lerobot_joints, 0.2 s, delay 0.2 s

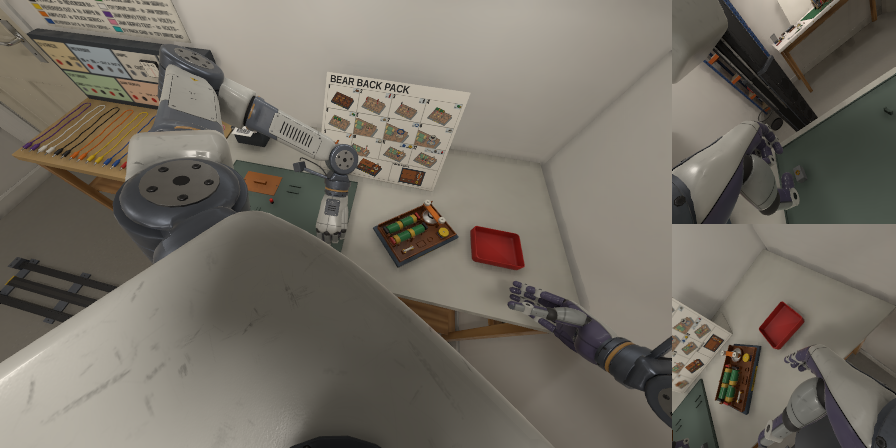R joints 46 69 -69 120 -98 35 -92, 443 -135 146, -18 89 -41, 79 -11 -60, 96, tips 15 -12 123, 21 106 124, 4 106 125, -13 107 122, -28 104 102. L joints 75 72 -111 117 114 -71 -111, 266 275 56, -9 -6 -99, 80 59 -10, 17, tips 17 -24 106, 17 -70 108, 6 -44 74, -10 -40 66, -21 -39 59. Torso joints 756. Base. Head 47 60. Camera 95 49 630, 33 36 -87, 74 -68 0
{"right_j1.pos": 45.7, "right_j2.pos": 68.8, "right_j3.pos": -69.3, "right_j4.pos": 120.4, "right_j5.pos": -98.5, "right_j6.pos": 34.9, "right_j7.pos": -92.2, "right_grip.pos": 100, "right_thumb_x.pos": 15.0, "right_thumb_y.pos": -12.1, "right_thumb_z.pos": 123.1, "right_index_x.pos": 21.1, "right_index_y.pos": 105.7, "right_index_z.pos": 124.2, "right_middle_x.pos": 4.0, "right_middle_y.pos": 106.4, "right_middle_z.pos": 125.3, "right_ring_x.pos": -12.5, "right_ring_y.pos": 106.7, "right_ring_z.pos": 121.6, "right_little_x.pos": -28.1, "right_little_y.pos": 104.4, "right_little_z.pos": 102.2, "left_j1.pos": 74.8, "left_j2.pos": 71.8, "left_j3.pos": -110.5, "left_j4.pos": 116.9, "left_j5.pos": 113.9, "left_j6.pos": -71.2, "left_j7.pos": -111.4, "left_grip.pos": 18, "left_thumb_x.pos": 17.3, "left_thumb_y.pos": -24.5, "left_thumb_z.pos": 106.3, "left_index_x.pos": 17.5, "left_index_y.pos": -69.7, "left_index_z.pos": 107.7, "left_middle_x.pos": 6.0, "left_middle_y.pos": -43.8, "left_middle_z.pos": 74.3, "left_ring_x.pos": -10.2, "left_ring_y.pos": -40.4, "left_ring_z.pos": 66.0, "left_little_x.pos": -21.1, "left_little_y.pos": -39.4, "left_little_z.pos": 59.3, "t1.pos": 756.1, "forward.pos": 0.0, "left.pos": 0.0, "turn_left.pos": 0.0, "pan.pos": 47.3, "tilt.pos": 60.5}

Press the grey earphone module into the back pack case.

{"right_j1.pos": 45.7, "right_j2.pos": 68.8, "right_j3.pos": -69.3, "right_j4.pos": 120.4, "right_j5.pos": -98.5, "right_j6.pos": 34.9, "right_j7.pos": -92.2, "right_grip.pos": 100, "right_thumb_x.pos": 14.9, "right_thumb_y.pos": -12.0, "right_thumb_z.pos": 123.1, "right_index_x.pos": 21.1, "right_index_y.pos": 105.6, "right_index_z.pos": 124.3, "right_middle_x.pos": 3.9, "right_middle_y.pos": 106.3, "right_middle_z.pos": 125.3, "right_ring_x.pos": -12.6, "right_ring_y.pos": 106.7, "right_ring_z.pos": 121.6, "right_little_x.pos": -28.1, "right_little_y.pos": 104.3, "right_little_z.pos": 102.2, "left_j1.pos": 71.9, "left_j2.pos": 70.0, "left_j3.pos": -111.1, "left_j4.pos": 114.0, "left_j5.pos": 113.1, "left_j6.pos": -68.8, "left_j7.pos": -113.2, "left_grip.pos": 18, "left_thumb_x.pos": 17.3, "left_thumb_y.pos": -23.8, "left_thumb_z.pos": 106.3, "left_index_x.pos": 17.5, "left_index_y.pos": -69.8, "left_index_z.pos": 107.7, "left_middle_x.pos": 5.7, "left_middle_y.pos": -43.9, "left_middle_z.pos": 74.6, "left_ring_x.pos": -10.2, "left_ring_y.pos": -40.4, "left_ring_z.pos": 65.7, "left_little_x.pos": -21.5, "left_little_y.pos": -39.4, "left_little_z.pos": 59.3, "t1.pos": 756.1, "forward.pos": 0.0, "left.pos": 0.0, "turn_left.pos": 0.0, "pan.pos": 47.3, "tilt.pos": 60.5}
